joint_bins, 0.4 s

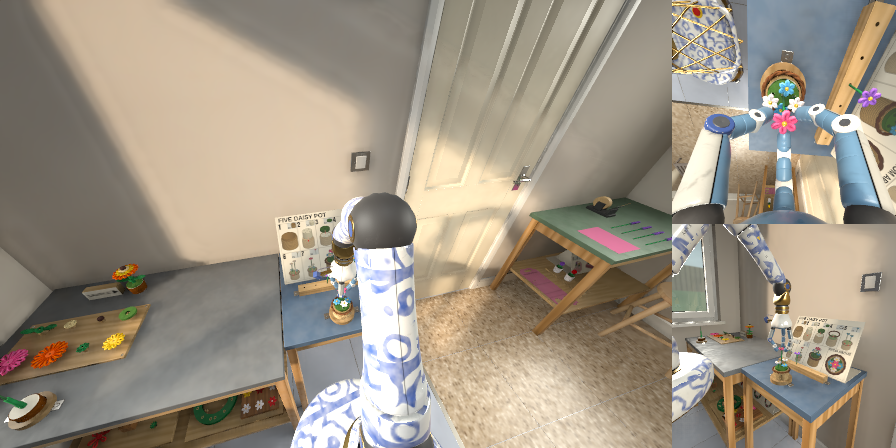R joints 15 26 1 111 -1 41 18, 479 -104 152, 2 -1 -100, 86 -51 2, 29, tips 0 -22 146, 20 12 146, -19 11 146. Torso joints 510. Base. Camera 20 117 810, 74 -32 -59, -39 -92 0

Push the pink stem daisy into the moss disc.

128 132 128 129 128 123 128 25 128 128 128 128 128 128 128 128 128 128 128 128 128
